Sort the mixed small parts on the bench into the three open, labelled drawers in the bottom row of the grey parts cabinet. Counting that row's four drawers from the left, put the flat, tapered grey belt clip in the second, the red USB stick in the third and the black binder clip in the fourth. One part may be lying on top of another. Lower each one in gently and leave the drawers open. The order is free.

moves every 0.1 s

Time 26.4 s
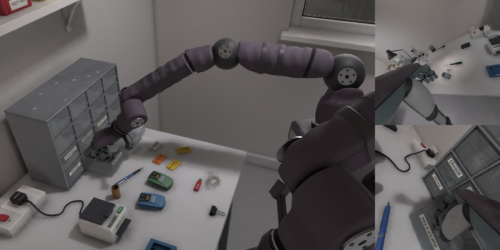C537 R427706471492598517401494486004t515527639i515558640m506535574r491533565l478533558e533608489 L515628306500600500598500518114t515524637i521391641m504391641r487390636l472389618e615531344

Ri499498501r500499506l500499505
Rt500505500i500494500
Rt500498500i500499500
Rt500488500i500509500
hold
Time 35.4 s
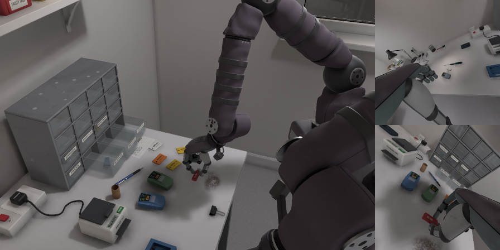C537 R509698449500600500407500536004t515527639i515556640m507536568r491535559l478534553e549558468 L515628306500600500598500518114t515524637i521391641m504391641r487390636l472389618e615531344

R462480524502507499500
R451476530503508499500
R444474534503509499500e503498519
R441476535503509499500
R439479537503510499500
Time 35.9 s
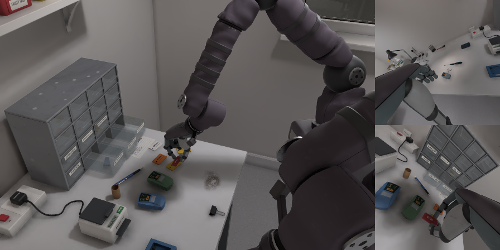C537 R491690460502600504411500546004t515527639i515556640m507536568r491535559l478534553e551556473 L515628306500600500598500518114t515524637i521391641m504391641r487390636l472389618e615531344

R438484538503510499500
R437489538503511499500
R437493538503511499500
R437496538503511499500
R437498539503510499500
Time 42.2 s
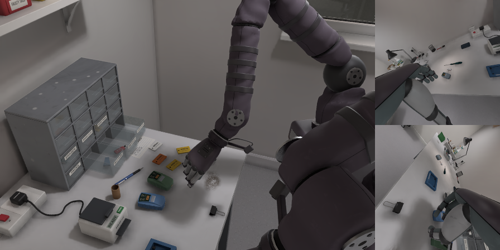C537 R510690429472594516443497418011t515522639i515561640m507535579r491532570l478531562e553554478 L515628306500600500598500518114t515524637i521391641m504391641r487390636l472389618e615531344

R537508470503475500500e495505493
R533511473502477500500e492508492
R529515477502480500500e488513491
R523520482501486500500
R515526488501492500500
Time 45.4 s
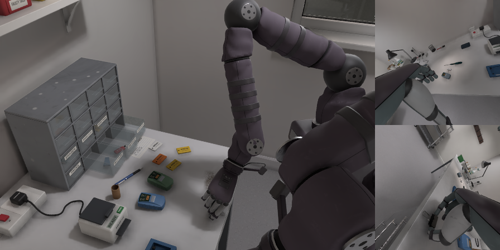C537 R523710418467594511469500405016t514519639i515565640m507535580r491532570l478531562e539573472 L515628306500600500598500518114t515524637i521391641m504391641r487390636l472389618e615531344

Rt501503500i500496500
Rt501504500i500496500
Rt500499500i501500500
Rt501503500i501496499m500500499r500500499
Rt501505499i501494498m500500496r500500496l500501497
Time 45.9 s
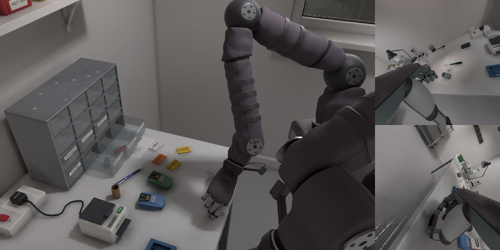C537 R522710418467594510469500405014t515520639i515563640m507535579r491532570l478531562e539573472 L515628306500600500598500518114t515524637i521391641m504391641r487390636l472389618e615531344

Rt501506499
Rt501507499i500494499m500500496r500500496l500501497
R501497500m500500496r500501496l500501497
R501493500m500500496l500501497
R500485501t501505499i501496498m500500496r500501497l500501497
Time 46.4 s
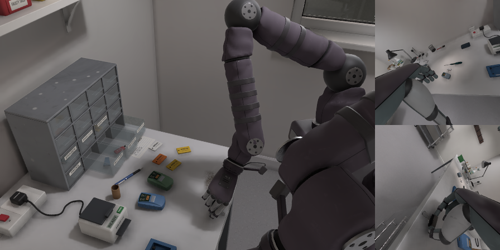C537 R523710418467594511469500405012t515521639i515562641m507535572r491533563l478533557e540572472 L515628306500600500598500518114t515524637i521391641m504391641r487390636l472389618e615531344

R500475502t500503500i500497499m500501497r500502498
R498469504m500501499r500501499
R497470505m500500501r500500501l500500501
R497477505m500500502
R498486503
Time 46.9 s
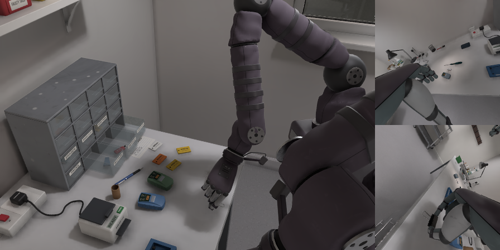C537 R522700419467594510469500405013t515521640i515562641m507536571r491534562l478534556e546563474 L515628306500600500598500518114t515524637i521391641m504391641r487390636l472389618e615531344

R500493502e504496504
hold
hold
hold
hold
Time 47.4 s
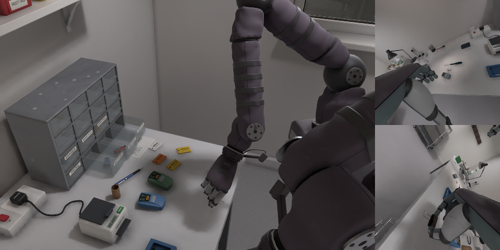C537 R521698420467594511469500405013t515521640i515562641m507536572r491534562l478534556e547561475 L515628306500600500598500518114t515524637i521391641m504391641r487390636l472389618e615531344

R493496511500504501500
R484492523500507501500
R473487537500512502500
R465484547500515502500
R460481553500517502500
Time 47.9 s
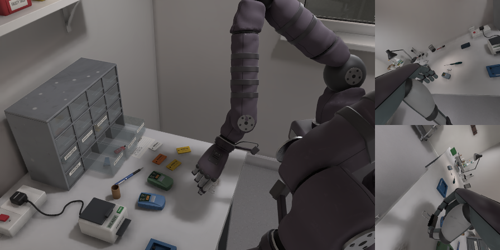C537 R513694431467593515457499410013t515521640i515562641m507536572r491534562l478534556e550558480 L515628306500600500598500518114t515524637i521391641m504391641r487390636l472389618e615531344

R459480555500517502500
R458481557500518502500
R458482557500517502500e515491520
R458485558500518502500e512495518
R457487558501518503500
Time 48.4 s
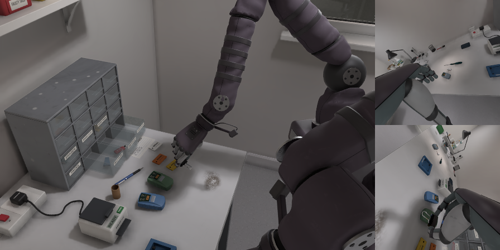C537 R496688454470593522437498423013t515521640i515562641m507536572r491534562l478534556e557554488 L515628306500600500598500518114t515524637i521391641m504391641r487390636l472389618e615531344

R457490558501518503500
R457492558501519503500
R457495558500519503500
R457498558500518503500
R456499558500518503500
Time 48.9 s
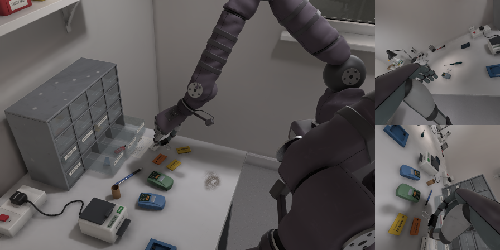C537 R479686477473592530419495441013t515521640i515562641m507536572r491534562l478534556e557555491 L515628306500600500598500518114t515524637i521391641m504391641r487390636l472389618e615531344

R456499559500518503500
R457499559501518502500
R457498559501518503500
R457498558501518503500
R457498557500518503500
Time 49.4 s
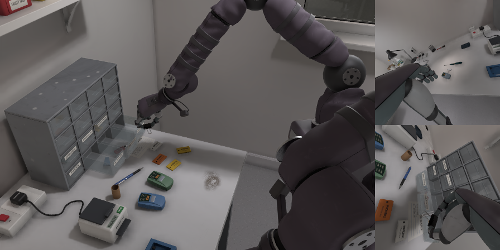C537 R462686501479591536407493463013t515521640i515562641m507536572r491534562l478534556e550561489 L515628306500600500598500518114t515524637i521391641m504391641r487390636l472389618e615531344

R458499555500518503500
R461502549500517503500
R467512538501512502500t499505499i501495499r500500501
R473524527t499506499i501494499
R479534516t500507499m500500499r500501499l500500499
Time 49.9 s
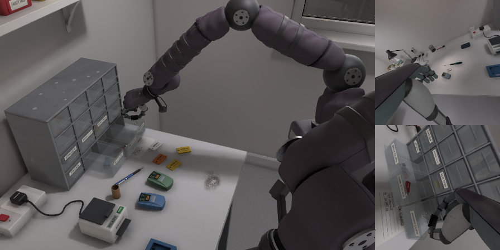C537 R448690517484590539402491480013t514521640i515562641m507536572r491534563l478534556e541574482 L515628306500600500598500518114t515524637i521391641m504391641r487390636l472389618e615531344

R484538510i501493498m500500498
R488538505t501508499i501492498m500500497r500501497l500501498
R490535503t501506499i501493498
R493528502t501505499i500495499m500501500r499500500
R495520502m500500502r500499502l500499501
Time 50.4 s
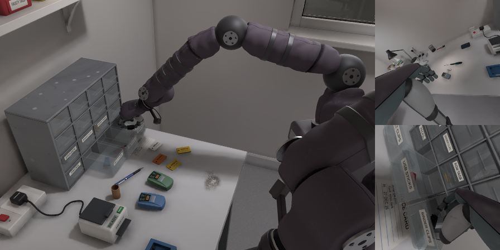C537 R443704520484590540402491480013t514522640i515562641m507536569r491535561l478534554e535589483 L515628306500600500598500518114t515524637i521391641m504391641r487390636l472389618e615531344

R498512501l500499502
Rm500499502
hold
hold
Rt501503499i501496498r500500501
Rt500501500i500499500r500500501
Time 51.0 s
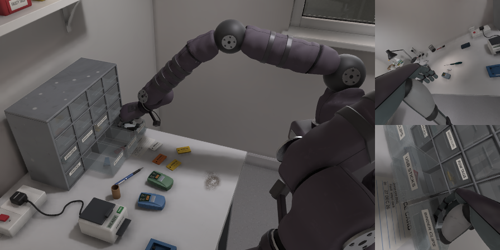C537 R442706520484590540402491480012t514521640i515562641m507536572r491534562l478534556e534592483 L515628306500600500598500518114t515524637i521391641m504391641r487390636l472389618e615531344

Rt500499500i500501500r500500499
R501500500t500497500i500504500r500500499
Rt500495500i500505500
hold
hold
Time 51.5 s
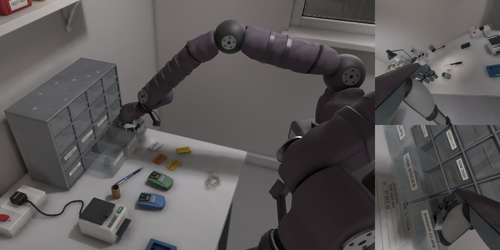C537 R442707520484590540402491480020t513516640i515568641m507536572r491534562l478534556e534592483 L515628306500600500598500518114t515524637i521391641m504391641r487390636l472389618e615531344

hold
R501498500t501499500
R504489499
R507478498e507479504
R511463497
R515453496t500501500m500500503r500499503l500499502
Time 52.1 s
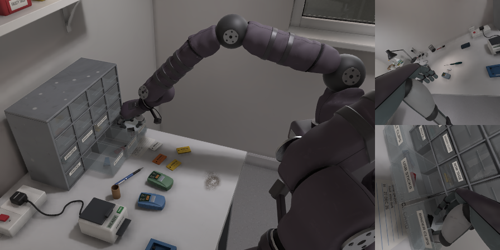C537 R444702520483590540402491480021t514515640i515568641m507536572r491534562l478534556e536586484 L515628306500600500598500518114t515524637i521391641m504391641r487390636l472389618e615531344

R521446494t500502500i500499499m500500505r500499505l500499504
R528444491m500500506r500499506l500499505
R538449487t501501500m500500505r500499505
R545457485l500499502
R543468486
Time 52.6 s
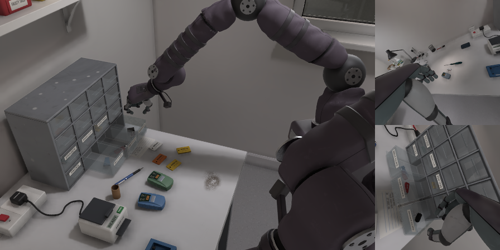C537 R455681516483590540403490480019t515517640i515567640m507535579r491532569l478532562e546565483 L515628306500600500598500518114t515524637i521391641m504391641r487390636l472389618e615531344

R535477488
R523486492
hold
hold
hold
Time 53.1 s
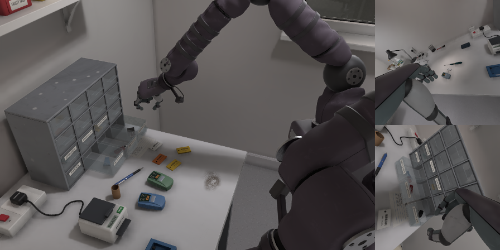C537 R464676512483590540402491480019t515517640i515567640m507535579r491532570l478531562e553556483 L515628306500600500598500518114t515524637i521391641m504391641r487390636l472389618e615531344

hold
R501499500
hold
hold
hold
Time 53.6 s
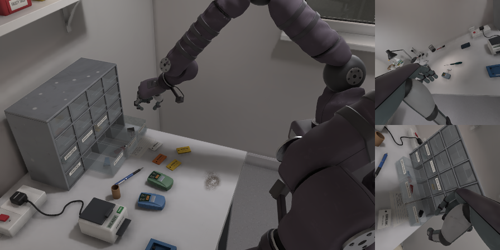C537 R464676512483590540402491480019t515517640i515567640m507535579r491532570l478531562e553556483 L515628306500600500598500518114t515524637i521391641m504391641r487390636l472389618e615531344

hold
hold
hold
hold
hold
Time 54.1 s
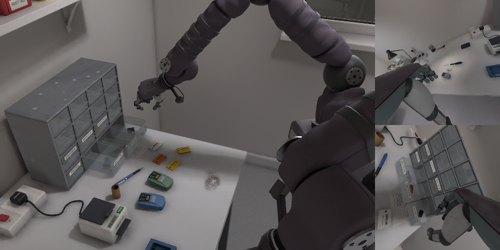C537 R464676512483590540402491480019t515517640i515567640m507535579r491532570l478531562e553556483 L515628306500600500598500518114t515524637i521391641m504391641r487390636l472389618e615531344

done
